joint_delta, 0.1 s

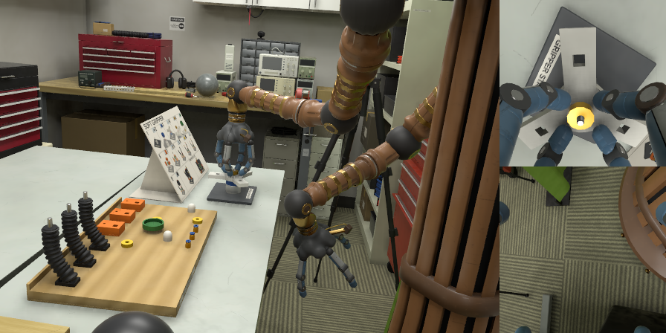R joints 4 36 -106 79 35 -103 -6, 361 17 620, 5 -52 -85, -13 84 -52, 195, tips 0 -110 179, 109 0 179, 0 109 179, -109 0 179. L joints -43 49 67 74 -44 -96 -73, 766 146 838, 0 -1 -100, -61 79 -1, 40, tips 0 29 179, 31 0 179, 0 -30 179, -30 0 178. Torso joints 414. Base. Camera -601 907 1311, 82 -50 -28, -50 -86 7

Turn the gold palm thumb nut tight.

R500500500500500500500500i500500500m500500500r500500500 L487521539502467517734499t500500500i500500500m500501500r499500500 B500500500
